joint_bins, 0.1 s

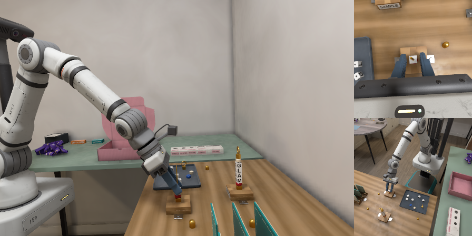R joints 8 27 104 27 20 140, 689 -57 64, 52 8 -85, 15 -99 0, 28. Torso joints 361. Camera 802 -620 329, -18 98 -11, 98 17 -6

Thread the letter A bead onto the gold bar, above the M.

129 125 131 129 128 127 64 128
